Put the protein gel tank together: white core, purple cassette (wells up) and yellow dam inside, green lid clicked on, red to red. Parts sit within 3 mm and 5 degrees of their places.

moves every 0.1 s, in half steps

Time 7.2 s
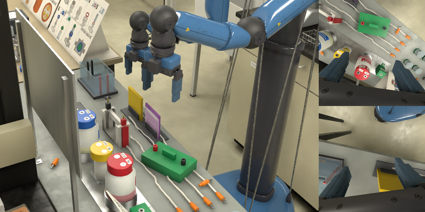C533 R486743674500600500580500440094e559703702 L504693563500600500580500440094e571659598

R500500500500500500460
R497492493500496500460 L506500493498500505500
R494480479500492500460 L514502481494498511500
R486474454499480503500 L533508463493494514500
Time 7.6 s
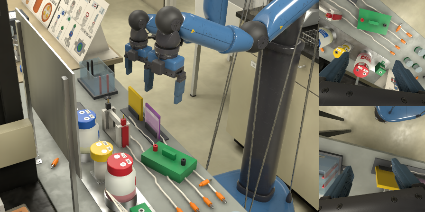C533 R486741672500600500582500442082e557703701 L505693561496600498580502440094e574662598

R477474425497464503468 L553514444492488512500
R472478408499452503500 L566518433495484509500
R470484402501442502500 L571518429499482503500
R470486404500438500500 L572518428500478500500
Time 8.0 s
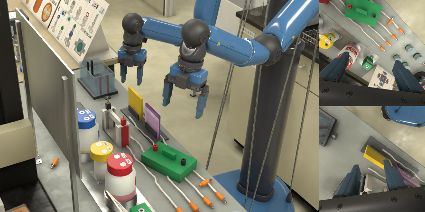C533 R479736651498600499598502480050e545703694 L521697545490599493587505451094e584671594

R471486410500436500500 L572518428500476500500
R471488410500436500500 L573518430502476499500
R472486408500438500500 L576518431501476497500
R471488406500442500500 L578518430503476497500
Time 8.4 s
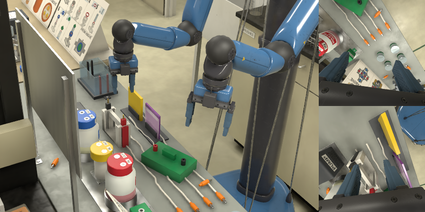C533 R472734630499600500596501528050e532699682 L537701529492599492595505469094e592673587

R471492406501450497500 L576518431505478496500
R475500422501464497500 L574516432508480493500
R483510447500478500500 L571516435511484489500
R491512473498490501500 L559514448510488492500
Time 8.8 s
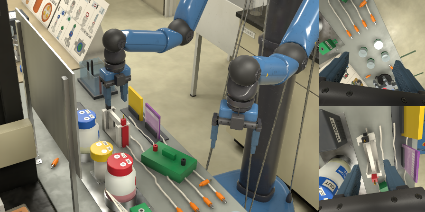C533 R467735615500600501586499551050e523692670 L553705514499600499598501482094e598670578

L542508466505492496500
R500500504498500501500 L523502482
R500500504 L509498494
hold
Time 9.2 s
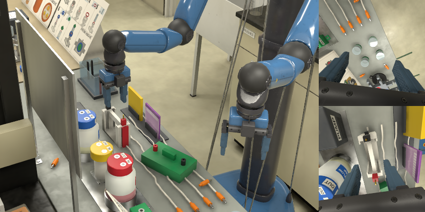C533 R467735615500600500586500551050e523692669 L558706510500600500599500485094e600667575

hold
hold
hold
R502514499
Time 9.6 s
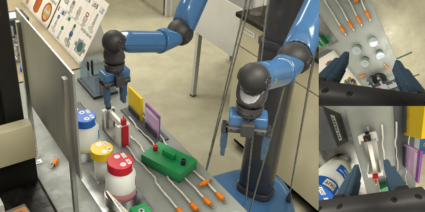C533 R467736614500600500586500551050e523692670 L557706510500600500599500485094e600668575

R503532501500500500479
R503548501
R500556500
R500554500
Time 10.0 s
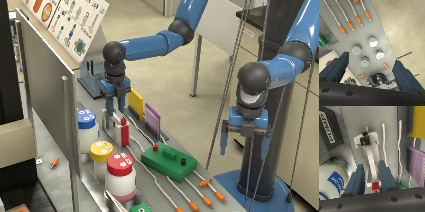C533 R467745615500600500586500551032e524693670 L558706510500600500599500485094e600668575

R500548500
R500538500
R503528501
R503514501
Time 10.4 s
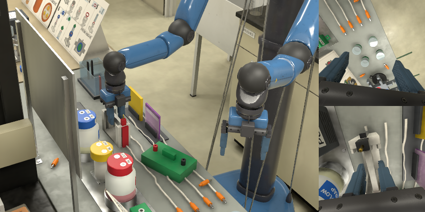C533 R467755614500600500586500551029e524693670 L557706510500600500599500485094e600668575

hold
hold
R500500500500500500477
hold
hold
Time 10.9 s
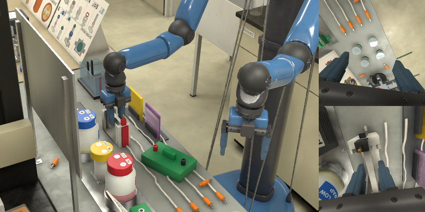C533 R467755614500600500586500551029e524693670 L558706510500600500599500485094e600668575

hold
hold
hold
hold
hold
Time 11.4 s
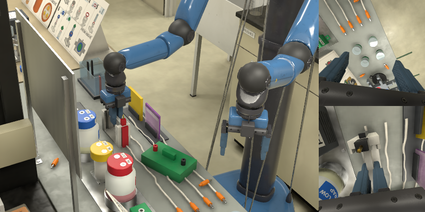C533 R467755614500600500586500551012e524693670 L558706510500600500599500485094e600668575

R500482504
R498464512500498500500
R490452534501494502500
R483446561503492501500
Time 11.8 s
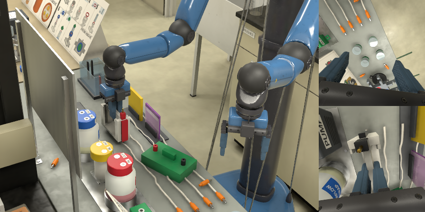C533 R467750616500600500585500553012e525694673 L557706510500600500599500485094e600668575

R478446580503490501500
R474450590503486501500
R459450587503482503500
R446450580505482502500
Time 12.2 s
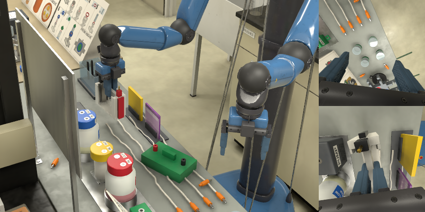C533 R461739634499600501580500560012e525696680 L558706510500600500599500485094e600668575

R432452566505482502500
R419454556503482503500
R410456545504482505500
R405460538504482505500
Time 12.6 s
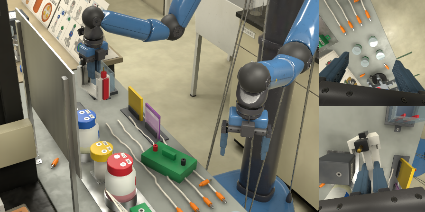C533 R443727649496600504569500572012e514692681 L557706510500600500599500485094e600668575

R406464533503486503500
R412470529501490504500
R433486520501492504500
R458500513501494502500
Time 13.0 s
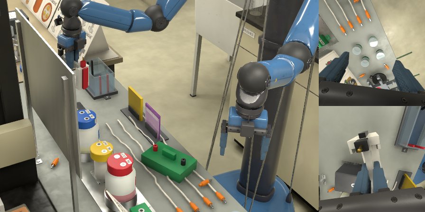C533 R424722656494600505562500578012e501683680 L557706510500600500599500485094e600668575

R481502506
R496498501
hold
hold
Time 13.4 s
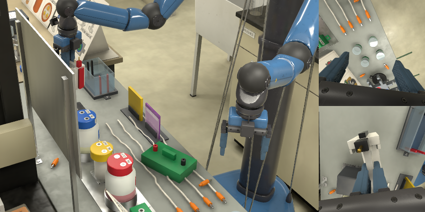C533 R422723656493600505561500579012e499682680 L557706510500600500599500485094e600668575

hold
hold
B501502496
B502510484
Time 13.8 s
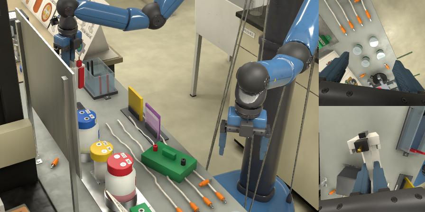C533 R422723658494600505562500578012e499682680 L556706510500600500599500484094e600668574

B504520469
B507529454
B510535443
B511539437
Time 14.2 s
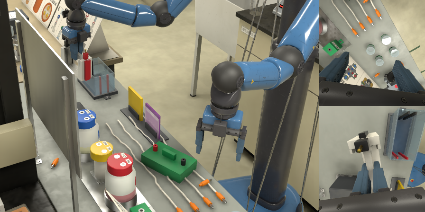C533 R429722676494600506574500568012e507682685 L539706509500600500595500469094e593668567

B511540434
B510539436
B509535443
B508528453
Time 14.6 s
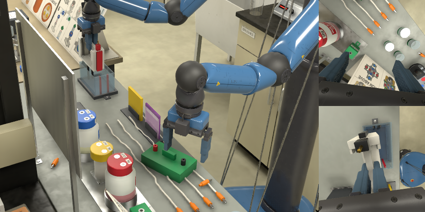C533 R440722695496600507585500553012e520682690 L518706511500600500588500452094e581668558

B505519468
B502509484
hold
hold
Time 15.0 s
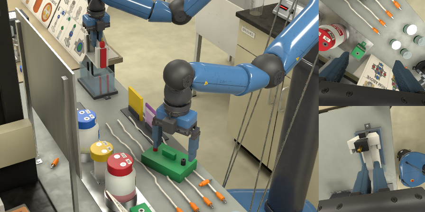C533 R443722699496600508587500549012e524682692 L513706512500600500585500448094e577667556

hold
hold
hold
R501506493
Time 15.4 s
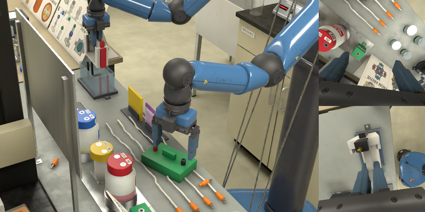C533 R443723700496600507587500549012e524682692 L513706513500600500585500448094e577668556

R499516492
R497520493
R498518494
R501510497500498500500
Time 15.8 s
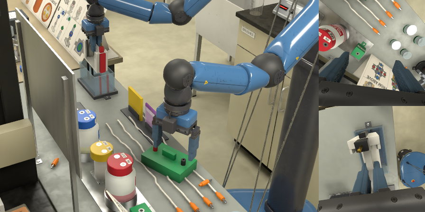C533 R443727698496600508587500549012e524682691 L513706513500600500586500448094e577668556

R502502499
hold
hold
hold
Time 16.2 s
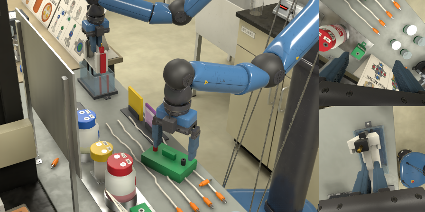C533 R443727698496600508587500550012e524682691 L513706513500600500585500448094e577668556

hold
R501496502
R501496504
hold
hold
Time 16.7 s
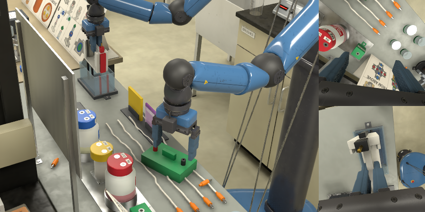C533 R443727698496600508587500550012e524682691 L513706513500600500585500448094e577668556

hold
R501504504
R503512507501502502500
R504514505
R503512501
